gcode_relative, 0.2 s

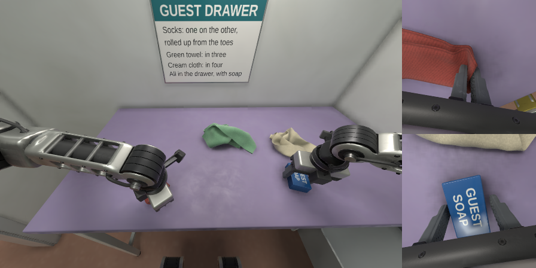R 352 -321 840, 19 -5 -98, -26 -97 0, 65. L 300 127 835, 17 12 -98, -79 -58 -21, 8. Base. Head 0 43. Camera 122 0 1247, 73 0 -68, 0 -100 0

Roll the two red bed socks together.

T1 G91 G1 X0.3 Y0.0 Z0.0 A0.0 B0.0 C0.0 S25.2
T2 G91 G1 X0.6 Y0.1 Z0.3 A-0.1 B-0.3 C-0.1 S8.6
